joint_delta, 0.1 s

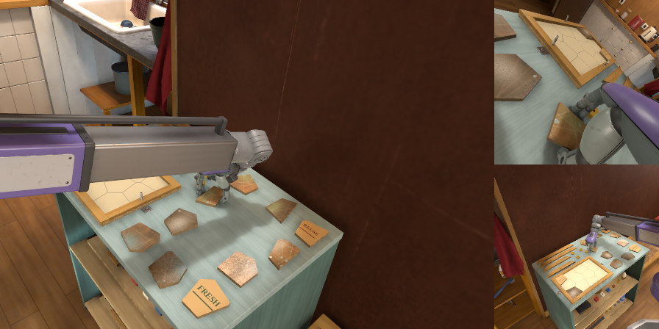R joints -6 75 293 33 -92 -119, 722 171 14, 0 0 -100, -52 85 0, 59, tips 15 10 122, 24 85 123, 6 85 123, -9 32 78, -19 32 70. Torso joints 696. Base. Camera 339 -550 719, 46 67 -58, 86 -50 10

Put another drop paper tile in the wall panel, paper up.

R500500500501500500495t500504500i500496500m500495500r500500499l501501500
